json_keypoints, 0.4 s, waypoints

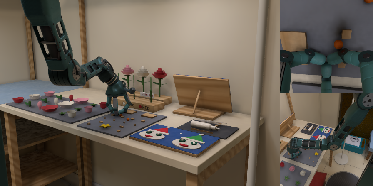R 487 211 7, 6 -1 -100, -97 22 -6, 4, tips 0 -11 136, 9 5 136, -9 5 136. Base. Camera -219 -875 387, 59 78 -21, 79 -61 -2
{"arm": {"points": [480.1, 212.3, 127.1, 499.1, 208.3, 8.1, 475.4, 213.6, 6.6], "thumb": [0.0, -10.7, 136.2], "index": [9.1, 5.3, 136.4], "middle": [-8.9, 5.1, 136.4]}, "base": [0.0, 0.0, 0.000]}

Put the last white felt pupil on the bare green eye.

{"arm": {"points": [479.6, 198.9, 169.9, 496.1, 195.0, 50.7, 476.7, 199.7, 49.5], "thumb": [0.0, -8.7, 135.2], "index": [6.1, 3.3, 134.4], "middle": [-5.9, 3.1, 134.4]}}
